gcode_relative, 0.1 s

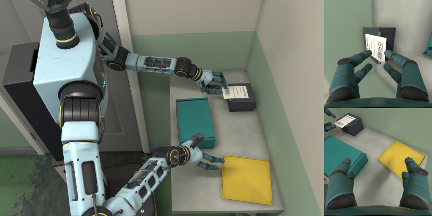R 447 -221 150, 72 31 -62, 39 -92 0, 112, tips 18 -66 131, 19 66 131, -19 66 131, -19 -66 131. L 617 122 107, 79 -15 -59, -58 11 -81, 26, tips 18 21 131, 19 -21 131, -19 -21 131, -19 21 131. Base. Camera 235 -720 1051, 7 63 -77, 98 -17 -5

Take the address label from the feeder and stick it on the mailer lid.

T2 G91 G1 X3.4 Y-2.0 Z-7.9 A0.0 B0.0 C0.0 S26.2
